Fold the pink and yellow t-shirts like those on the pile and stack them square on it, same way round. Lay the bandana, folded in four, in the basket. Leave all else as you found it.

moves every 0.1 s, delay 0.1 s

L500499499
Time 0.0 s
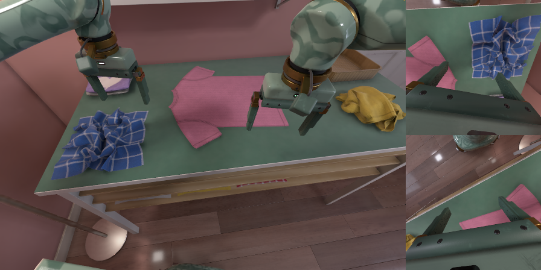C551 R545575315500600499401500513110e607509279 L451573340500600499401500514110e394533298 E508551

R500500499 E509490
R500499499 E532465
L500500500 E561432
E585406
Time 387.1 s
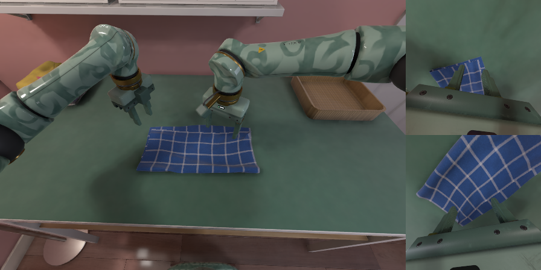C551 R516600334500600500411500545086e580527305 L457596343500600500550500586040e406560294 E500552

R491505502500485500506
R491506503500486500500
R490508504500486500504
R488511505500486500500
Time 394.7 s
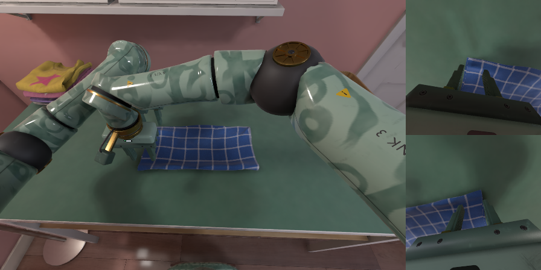C551 R461604312499600500400499500044e531532300 L461604345500600500600500499043e414569294 E500552

R498508498 L499508500500500499497
R498513497500500499500 L499513500
R498515497500500498500 L499515500499500499500
R498513497 L500513501
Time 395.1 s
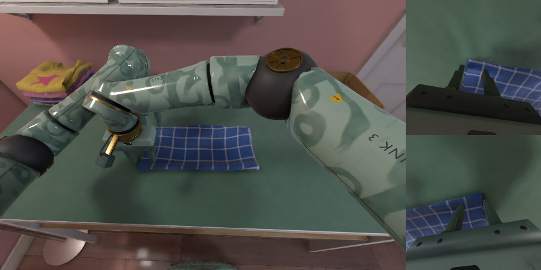C551 R460609311501600500400501500044e528535299 L461608346501600500600499499040e415572292 E500552

R498510497500499499500 L500510500500499499500
L500505500
hold
hold
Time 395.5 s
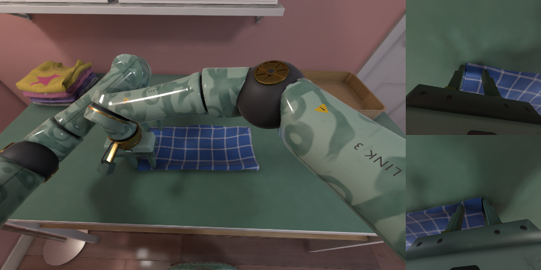C551 R460612310503600500400503499044e527537298 L460612346502600499600498500040e415574291 E500552

hold
R500502499 L500502499
R500505499 L500505499
R500506500 L500506500
R500504500 L500504500
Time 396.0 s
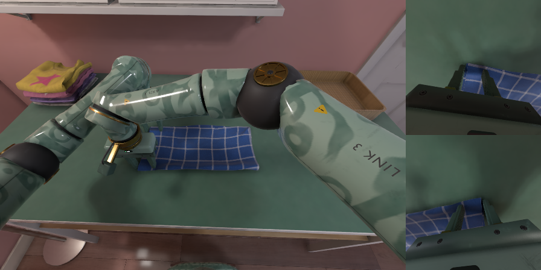C551 R460614310503600500400503500044e526538298 L460613346502600499600498500040e416575291 E500552

R500503500 L500504500
hold
hold
L500503500
R500502500
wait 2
